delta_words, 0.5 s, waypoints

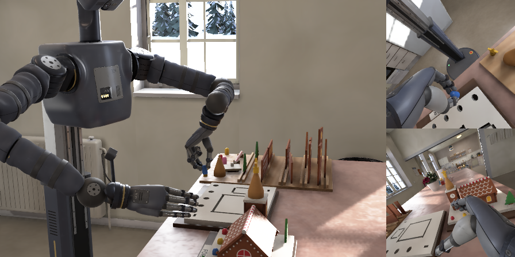R -53 455 1211, 57 44 69, 81 -20 -55, 96, tips 15 -12 123, 21 106 124, 4 106 125, -13 107 122, -28 104 102. L 26 476 1580, 23 96 -14, 91 -26 -34, 10, tips 15 -33 124, 23 -57 125, 6 -58 125, -10 -42 56, -22 -41 52. Base. Camera 1480, 0 22 98, 100 2 0

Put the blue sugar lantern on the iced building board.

R right 0 tipaway 0i500500500r500500500 L left 6 down 29 near 100 ccw 4 tipright 8 close 10t501488496i499506497m500507497r499498499l500500500 B500500500
